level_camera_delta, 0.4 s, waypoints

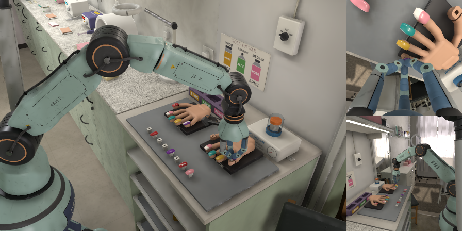R 187 651 704, 8 100 4, 83 -9 56, 0, tips 0 -7 147, 7 4 147, -6 4 147. Base. Camera 1619, 0 58 82, 100 1 0

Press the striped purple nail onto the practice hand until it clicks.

R499512500500500500501t500511494i487492492m514491491 B500500500
